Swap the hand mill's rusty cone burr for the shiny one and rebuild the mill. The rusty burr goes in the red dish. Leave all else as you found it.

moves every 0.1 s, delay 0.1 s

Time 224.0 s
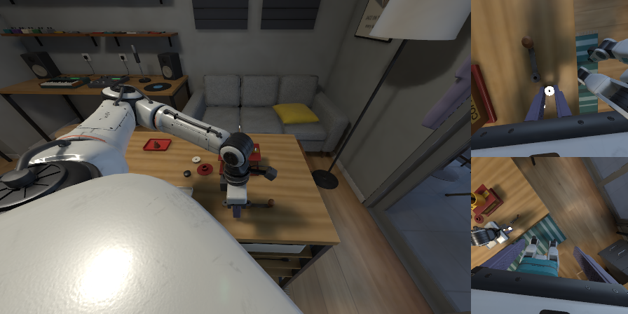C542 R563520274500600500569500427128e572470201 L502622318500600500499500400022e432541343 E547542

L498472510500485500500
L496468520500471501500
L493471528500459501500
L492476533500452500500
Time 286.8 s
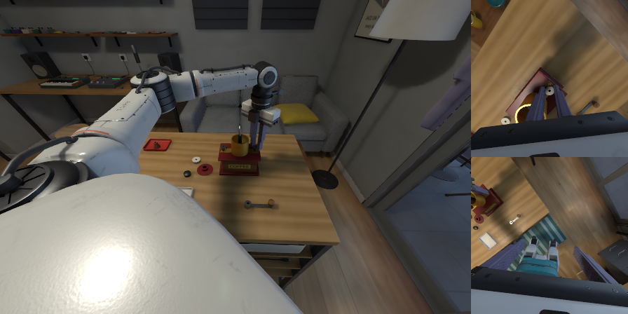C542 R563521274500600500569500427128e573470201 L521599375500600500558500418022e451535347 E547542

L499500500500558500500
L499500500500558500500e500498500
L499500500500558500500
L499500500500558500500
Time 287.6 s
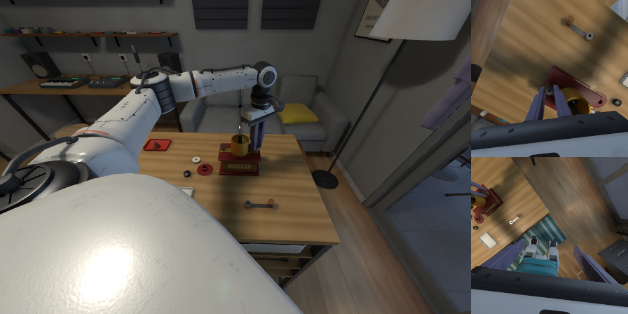C542 R563520274500600500569500427128e572470201 L521599375500600500417500445022e451535347 E547542

hold
hold
L499500500500509500500
L499500500500519500500
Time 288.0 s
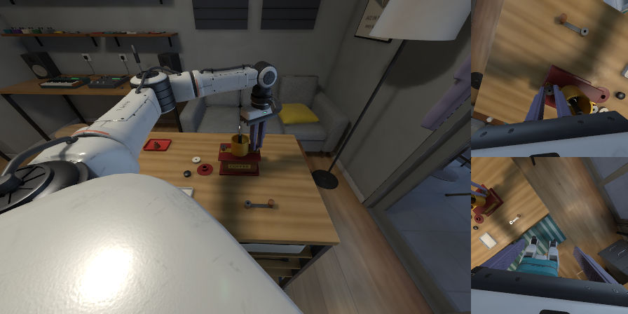C542 R563521274500600500569500427128e572470201 L521599375500600500413500451022e451535347 E547542

L499500500500523500500
L500500500500523500500
L500500500500523500500
L500500500500523500500
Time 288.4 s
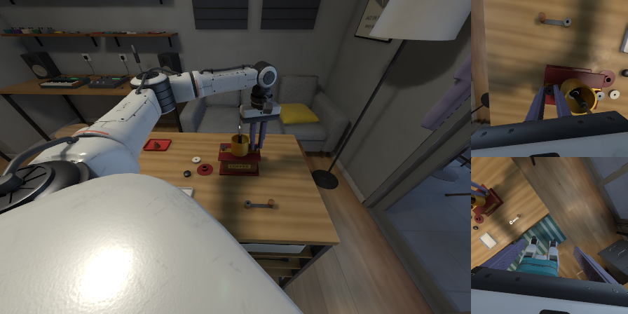C542 R563520274500600500569500427128e572470201 L521599375500600500401500484022e451535347 E547542

L499500500500523500500
L500500500500522500500
L500500500500517500500
L500500500500511500500e501496500
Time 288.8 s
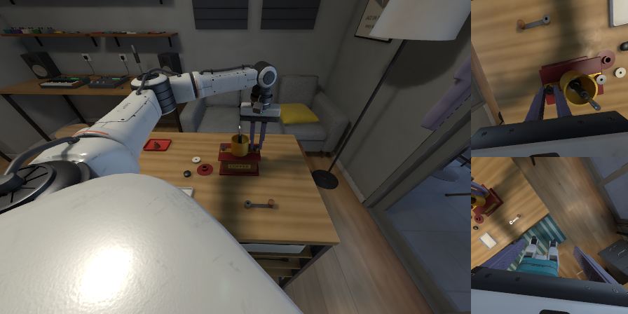C542 R563520274500600500569500427128e572470201 L521599375500600500401500514022e451536347 E547542

L500500500500495500500
hold
hold
hold
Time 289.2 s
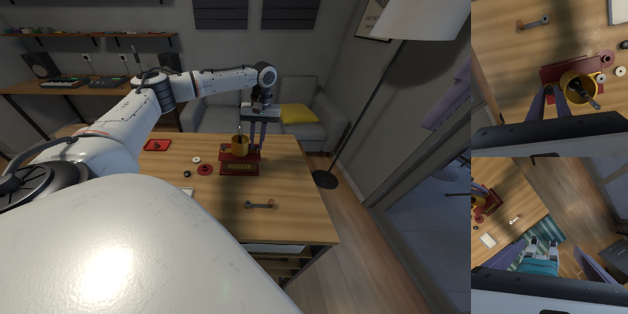C542 R563521274500600500569500427128e573470201 L521599375500600500401500510022e451535347 E547542

hold
L500500500500505500500
L500500500500511500500
L500500500500514500500
L500500500500513500510
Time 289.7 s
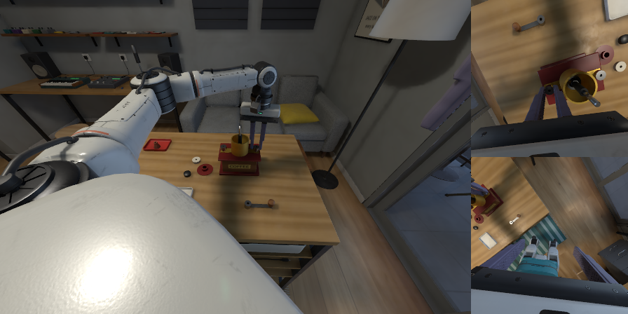C542 R563521274500600500569500427128e573470201 L521599375500600500402500522022e451535347 E547542

L500500500500509500508
hold
hold
hold
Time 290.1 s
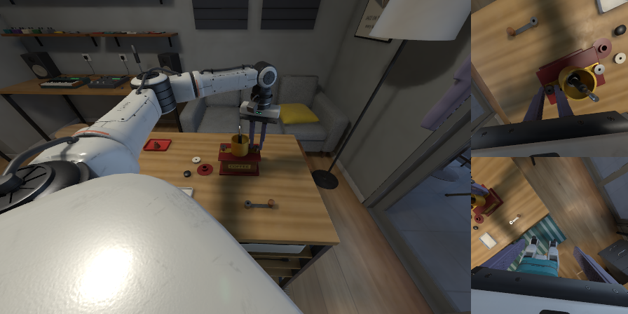C542 R563521274500600500569500427128e573470201 L521599375500600500404500529030e451535347 E547542

hold
hold
hold
L500492500
L500482500
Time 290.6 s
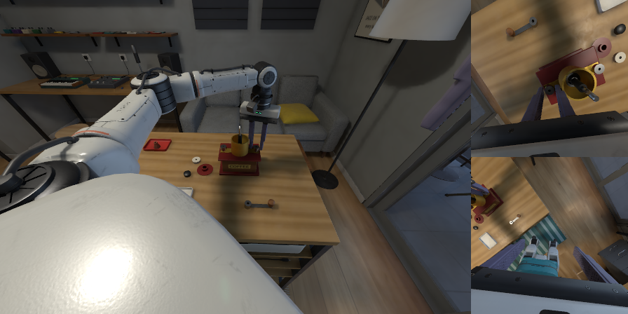C542 R563521274500600500569500427128e573470201 L521599375500600500404500529030e451535347 E547542

L500472500
L498468502500498500503
L487471511500488500500
L473477521500476500509
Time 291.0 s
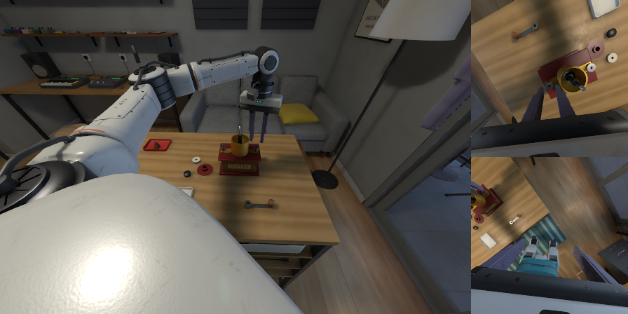C542 R563521274500600500569500427128e572470201 L520587376500600500403500526032e451531347 E547542

L460488531500465500500
L452499533500457500503
L447510522500451501500
L446519505500448501500
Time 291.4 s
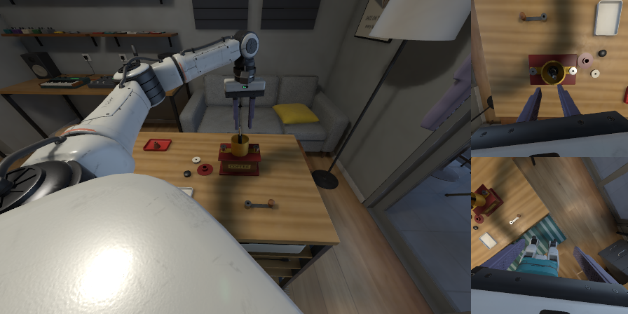C542 R563521274500600500569500427128e573470201 L501583388501600500405501470042e439532345 E547542

L450526485500449500500
L455530471500452500500
L458532465500455500500
L461533465499457500500
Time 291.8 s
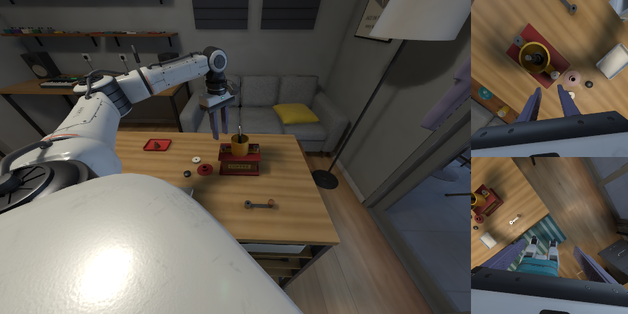C542 R563521274500600500569500427128e573470201 L480595381500600501451501413042e416537336 E547542

L467535469499463500500
L475536476499471500500
L486533487499484500500
L495528496
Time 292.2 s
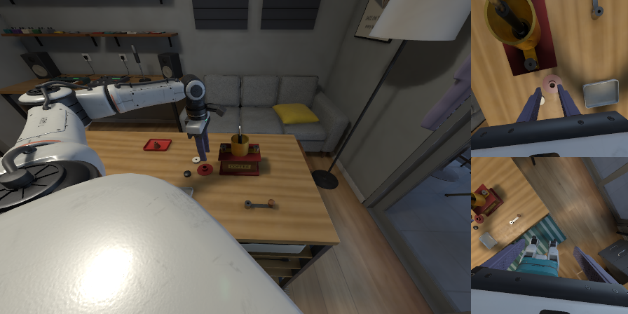C542 R563521274500600500569500427128e573470201 L467610368500600501499501400042e404538327 E547542

L500521500
L501515500
L500507500
hold
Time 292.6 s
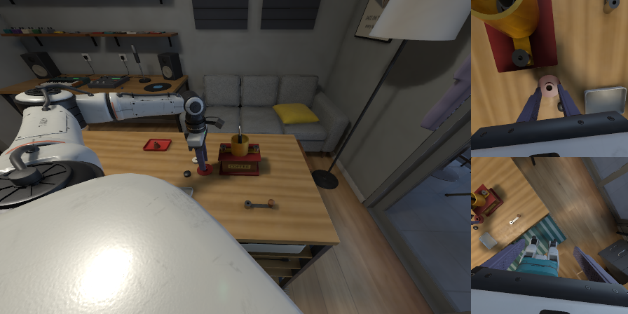C542 R563521274500600500569500427128e573470201 L467618368500600500500500400042e405538327 E547542

hold
hold
hold
L500506500
L501511501
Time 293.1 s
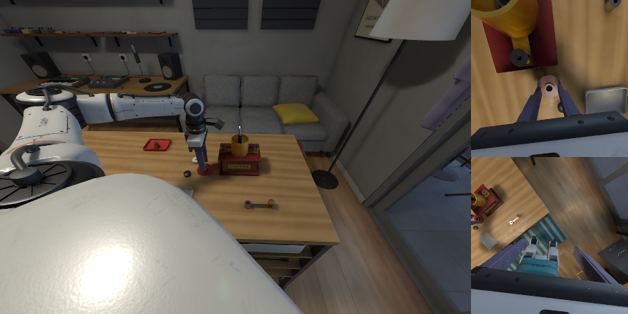C542 R563521274500600500569500427128e573470201 L467619368500600500500500400042e405538327 E547542

L501512501
L500510500
L500506500
hold
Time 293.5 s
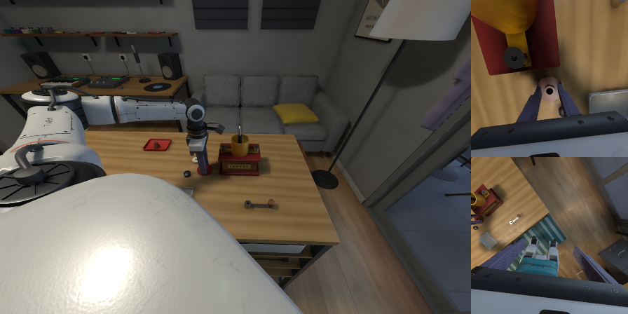C542 R563521274500600500569500427128e573470201 L467624368500600500500500400042e406538328 E547542

hold
L500500500500500501460
L500500500500500500460
L500500500500500500460
hold
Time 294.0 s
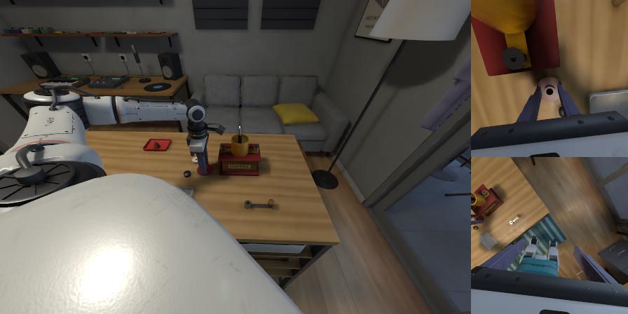C542 R563521274500600500569500427128e572470201 L467624368500600500500500400036e406539328 E547542

L500500500500500500473
hold
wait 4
L500490500
L500479500
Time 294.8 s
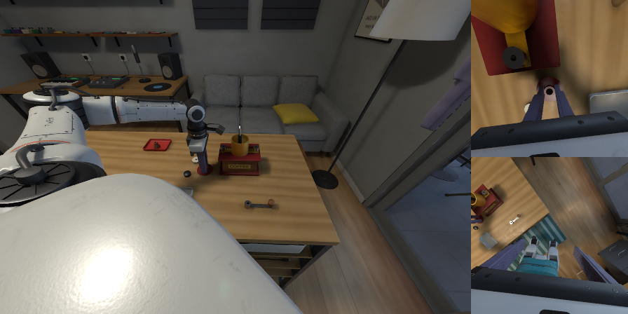C542 R563521274500600500569500427128e573470201 L467623368500600500500500400027e406538328 E547542

L500469500
L501464500
L505462501
L511462502
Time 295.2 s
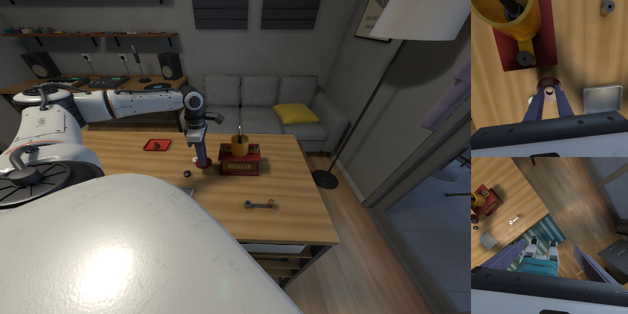C542 R563521274500600500569500427128e573470201 L467609368500600500500500400027e405537327 E547542

L519460503
L526457504
L530456505
L531457506
